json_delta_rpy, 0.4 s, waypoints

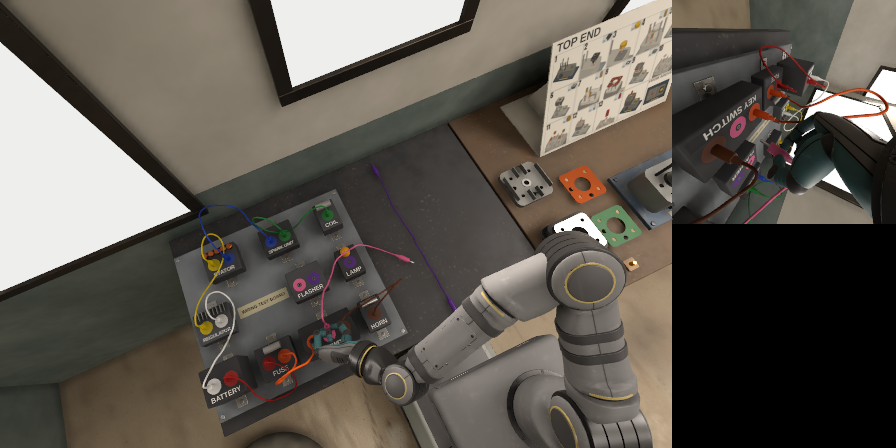R 382 327 118, 81 -8 -58, 8 100 -3, 2, tips 15 28 90, 16 47 92, 5 38 54. Base. Camera 287 291 901, 35 -9 -93, -41 -91 -6

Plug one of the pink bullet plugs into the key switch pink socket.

{"arm": {"position": {"x": -2.9, "y": 3.5, "z": -13.2}, "rotation": {"roll": 1.2, "pitch": -12.1, "yaw": -2.2}, "grip": 0.01, "thumb": {"thumb_x": 0.5, "thumb_y": 4.6, "thumb_z": -1.4}, "index": {"index_x": 0.7, "index_y": -4.2, "index_z": -2.2}, "middle": {"middle_x": 0.0, "middle_y": 0.0, "middle_z": 0.1}}}
